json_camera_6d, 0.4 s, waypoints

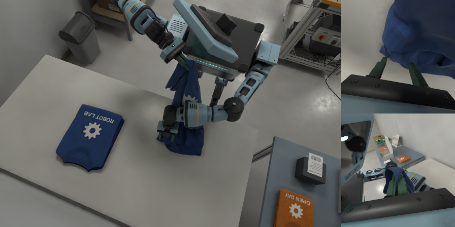R 78 -203 869, 70 71 5, -66 67 -34, 3. L -26 147 1166, -12 69 71, 98 21 -4, 60. Base. Camera 1159, 4 -42 -91
{"right": {"position": [0.078, -0.203, 0.869], "rotation": [0.273, -0.209, -0.939, -0.660, 0.670, -0.340], "gripper": 0.003}, "left": {"position": [-0.026, 0.147, 1.166], "rotation": [0.174, -0.691, 0.702, 0.978, 0.206, -0.040], "gripper": 0.060}, "base": [0.000, 0.000, 0.000]}

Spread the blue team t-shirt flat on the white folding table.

{"right": {"position": [0.078, -0.204, 0.869], "rotation": [0.272, -0.209, -0.939, -0.659, 0.671, -0.340], "gripper": 0.000}, "left": {"position": [-0.028, 0.154, 1.181], "rotation": [0.175, -0.689, 0.703, 0.977, 0.208, -0.039], "gripper": 0.060}, "base": [0.000, 0.000, 0.000]}
